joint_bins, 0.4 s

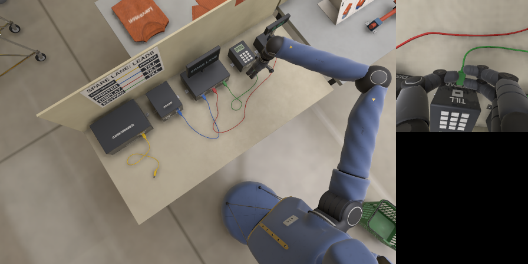R joints 119 55 -130 84 -73 16 29, 817 -593 54, 5 0 -100, 5 100 0, 8, tips 0 -18 159, 15 11 161, -15 14 161. Torso joints 572. Base. Camera 633 99 1339, 12 -12 -99, -69 -72 1

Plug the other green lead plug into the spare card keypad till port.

126 125 128 123 128 130 125 0 128 128 128 128 128 127 128 128 128 128 128 128 128
